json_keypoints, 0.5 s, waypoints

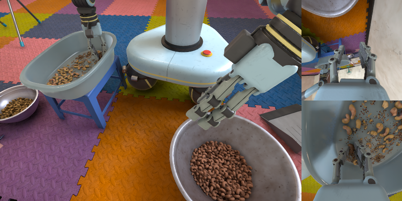R 220 -323 247, 7 3 -100, 59 -81 1, 15. L 505 157 397, 17 -46 -87, 98 -1 20, 44. Camera 709 148 633, -60 -28 -74, -38 92 -4
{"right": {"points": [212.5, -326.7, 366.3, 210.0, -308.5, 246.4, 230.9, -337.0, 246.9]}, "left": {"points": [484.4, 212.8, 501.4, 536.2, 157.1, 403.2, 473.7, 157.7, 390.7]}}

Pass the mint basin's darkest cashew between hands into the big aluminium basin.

{"right": {"points": [223.6, -326.4, 458.6, 223.9, -305.2, 339.5, 241.9, -330.7, 339.1]}, "left": {"points": [482.9, 211.3, 500.3, 535.8, 153.2, 404.2, 473.5, 153.4, 390.8]}}
